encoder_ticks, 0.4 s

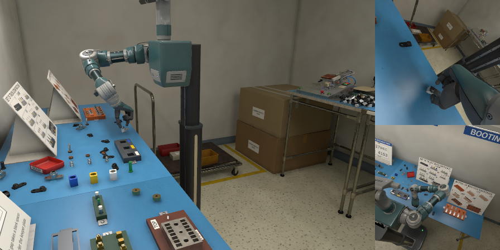R joints 85 21 -114 116 -73 85 62, 271 -38 942, 1 0 -100, -87 -49 -1, 16, tips 15 25 124, 15 69 125, 6 43 74, -10 40 66, -21 39 59. Torso joints 794. Base. Camera 543 1381 1389, -39 -87 -30, -91 41 1
3012,2285,750,3373,1221,3011,2756,16,15,25,124,15,69,125,6,43,74,-10,40,66,-21,39,59,794,0,0,2048

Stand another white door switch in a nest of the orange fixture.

2993,2279,738,3357,1201,3001,2751,16,15,25,124,15,68,125,6,43,74,-10,40,66,-21,39,59,794,0,0,2048
